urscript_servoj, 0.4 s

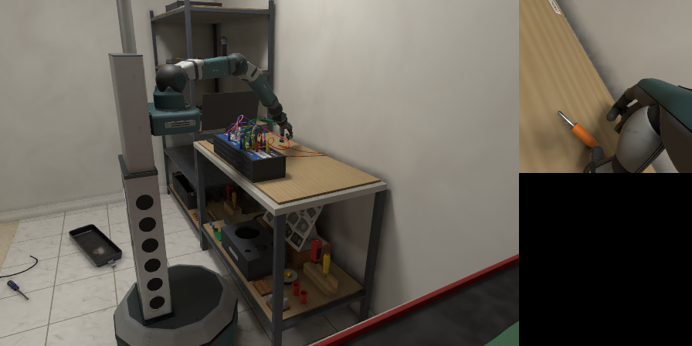R joints -23 76 59 5 -5, 733 292 830, 5 -3 -100, 90 44 3, 26, tips 16 17 108, 17 72 108, 6 44 74. Torso joints 734. Base. Camera -204 -1337 1339, 40 85 -35, 91 -43 0
servoj([-0.3930, 1.3313, 1.0349, 0.0936, -0.0821])
rq_move(186)
set_thumb([0.016, 0.017, 0.108])
set_index([0.017, 0.072, 0.108])
set_middle([0.006, 0.044, 0.074])
set_torso([0.734])
set_base([0.000, 0.000, 0.0000])

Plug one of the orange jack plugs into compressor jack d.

servoj([-0.3932, 1.3325, 1.0334, 0.0943, -0.0810])
rq_move(217)
set_thumb([0.017, 0.023, 0.106])
set_index([0.017, 0.066, 0.107])
set_base([0.000, 0.000, -0.0002])
